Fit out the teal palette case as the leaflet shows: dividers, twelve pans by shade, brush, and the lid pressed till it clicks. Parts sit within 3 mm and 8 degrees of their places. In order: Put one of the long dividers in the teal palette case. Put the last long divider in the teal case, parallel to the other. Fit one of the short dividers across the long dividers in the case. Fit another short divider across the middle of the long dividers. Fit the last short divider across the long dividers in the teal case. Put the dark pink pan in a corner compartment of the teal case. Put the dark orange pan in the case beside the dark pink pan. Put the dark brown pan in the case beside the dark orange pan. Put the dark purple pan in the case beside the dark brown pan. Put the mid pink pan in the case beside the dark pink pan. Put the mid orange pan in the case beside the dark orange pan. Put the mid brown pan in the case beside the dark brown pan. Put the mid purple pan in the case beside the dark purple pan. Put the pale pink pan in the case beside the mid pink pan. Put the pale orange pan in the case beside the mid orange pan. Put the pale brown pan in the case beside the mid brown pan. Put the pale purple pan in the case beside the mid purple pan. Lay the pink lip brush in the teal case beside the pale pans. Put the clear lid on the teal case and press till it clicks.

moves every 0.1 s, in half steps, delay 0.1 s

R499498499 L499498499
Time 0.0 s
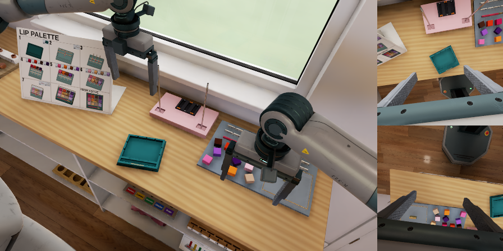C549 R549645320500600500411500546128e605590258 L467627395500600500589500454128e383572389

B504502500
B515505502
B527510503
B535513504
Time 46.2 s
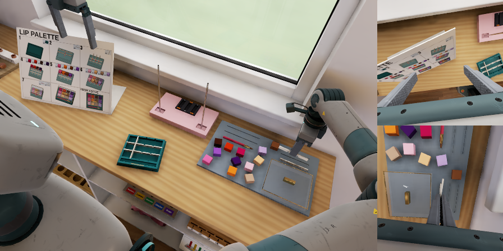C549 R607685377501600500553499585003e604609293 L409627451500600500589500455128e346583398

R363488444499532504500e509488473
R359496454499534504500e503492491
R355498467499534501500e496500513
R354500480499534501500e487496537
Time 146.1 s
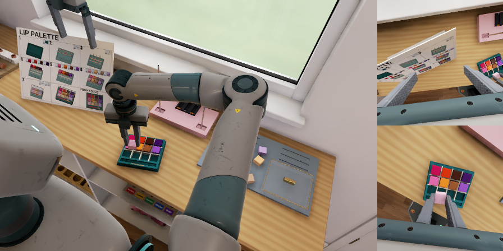C549 R458685380501600499599499489028e537601355 L409627451500600500589500455128e347584398

R469550501
R487532499
hold
hold
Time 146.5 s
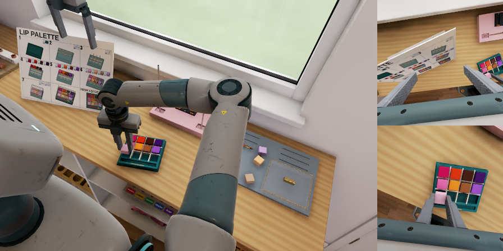C549 R454692381500600500599500485028e534605356 L409627451500600500589500455128e347584398

hold
hold
R503506497
R503514497
R503520497
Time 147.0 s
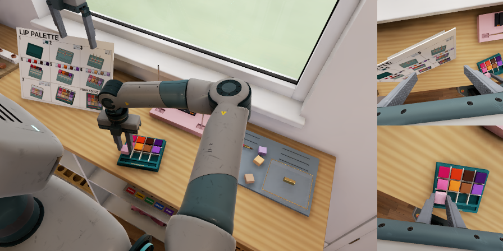C549 R454693381500600500599500485028e534605356 L409627451500600500589500455128e347584398

R501518499
R500516497
R500514497
hold
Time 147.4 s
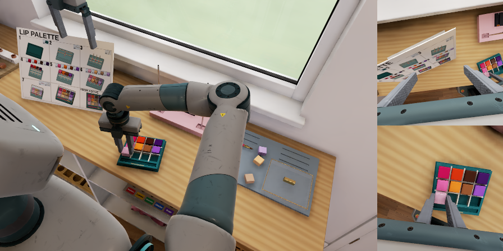C549 R455696381500600500599500485028e533608357 L409627451500600500589500455128e347584398

hold
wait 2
R501504499
R501510499
R501512499
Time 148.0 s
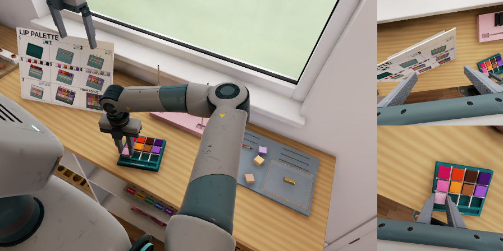C549 R455697381500600500599500485028e533609357 L409627451500600500589500455128e347584398

R500506497500500500510
R501500496500500500507
R501496496
R501484496
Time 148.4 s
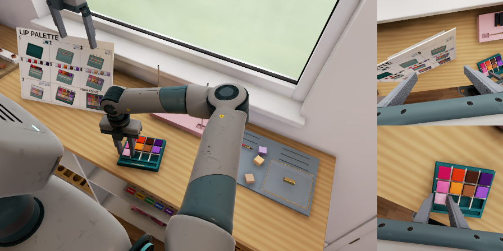C549 R455699381500600500599500485035e533610357 L409627451500600500589500455128e347584398

R503468497
R518444498500496500500
R538426498500492500500
R574428498500486500500
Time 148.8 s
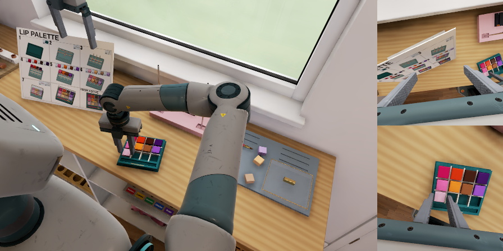C549 R456693381500600500599500486035e536605356 L409627451500600500589500455128e347584398

R602442494500478500500
R624464494500474500500
R633478493500472500500
R636488493500472500500
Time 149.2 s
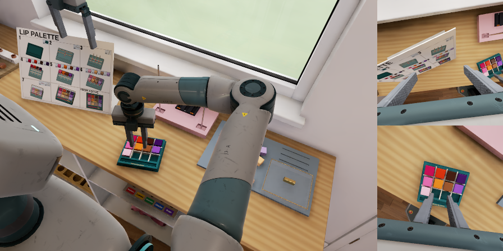C549 R470685380500600500600500496035e548601351 L409627451500600500589500455128e347584398

R637494492500472500500e600496438
R638498490499472499500
R637498489499470499500
R638498488500470500500
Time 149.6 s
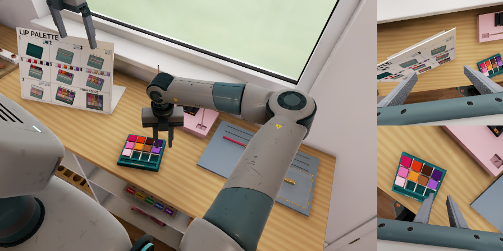C549 R492684380500600500599500512035e566600340 L409627451500600500589500455128e347584398

R637498486500472500500
R637500483500472500500
R635500482500472497500e573502420
R635500482500472497500e568504419
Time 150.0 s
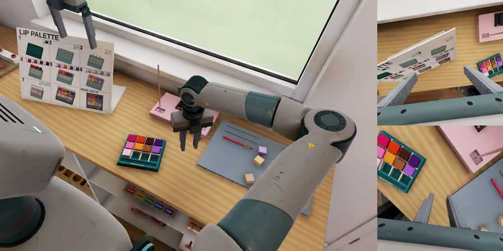C549 R515683378499600500596501529035e582601327 L409627451500600500589500455128e347584398

R637498483501472499500e561506420
R637498486500470500500e559504418
R637500489500470500500
R638500493500470500500
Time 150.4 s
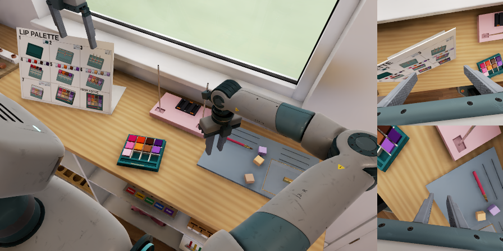C549 R538684376500600500590500544035e593601313 L409627451500600500589500455128e347584398

R637500498499472499500
R636502502500472500500
R630506505501472499500
R619516505501474499500
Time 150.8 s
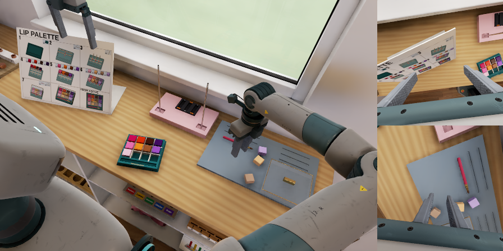C549 R563684376499600500580501561035e601603299 L409627451500600500589500455128e347584398

R603528504500478497500
R572536502500486497500
R541536500
R517526500501496499500
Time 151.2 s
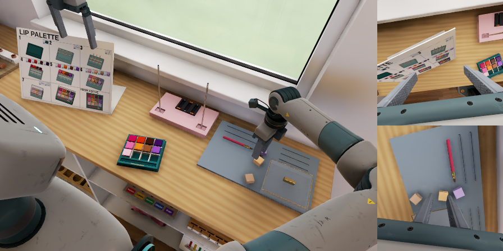C549 R579689377500600500572501569035e603607296 L409627451500600500589500455128e347584398

hold
hold
hold
R500506497
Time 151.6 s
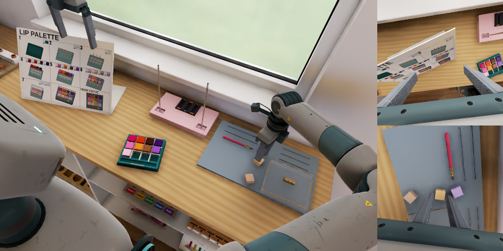C549 R581691378500600500571500570035e603608296 L409627451500600500589500455128e347584398

R500516497
R500528497e496510510
R500534500
R500528500
